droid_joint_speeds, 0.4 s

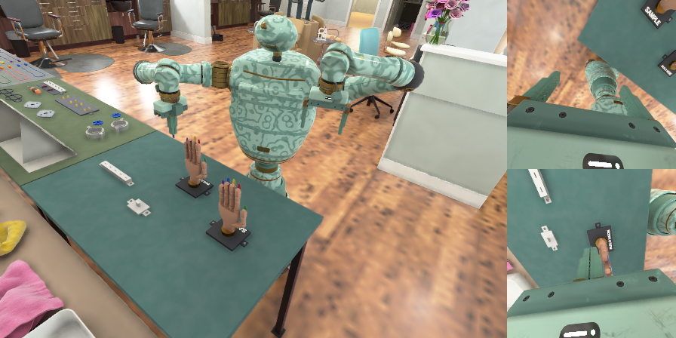R joints 102 61 -77 114 148 -133 36, 425 -296 239, 0 -2 -100, -92 38 -1, 0. L joints 140 49 -104 112 164 -121 103, 391 223 343, 0 1 -100, 0 -100 -1, 110. Torso joints 330. Base. Camera 1256 188 749, -80 -16 -58, -25 97 7

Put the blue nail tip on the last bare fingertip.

[0.19, -0.37, -0.11, 0.00, 0.09, 0.09, 0.34, 1.00, 0.00, 0.00, 0.00, 0.00, 0.00, 0.00, 0.00, 0.00, 0.000, 0.000, 0.000, 0.000]
